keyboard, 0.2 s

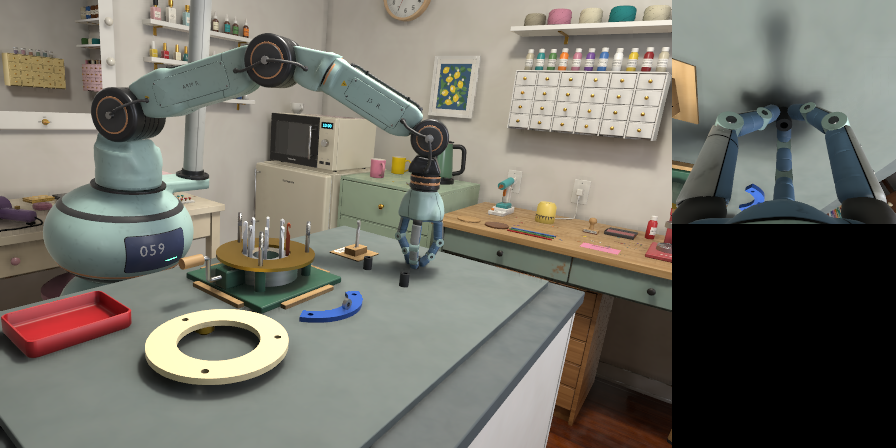R 188 302 918, 0 100 0, 66 0 -75, 13, tips 0 -14 146, 13 7 146, -13 7 146. Base. Camera 334, 2 25 97, 100 -7 0

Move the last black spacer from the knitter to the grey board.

> f3 x13
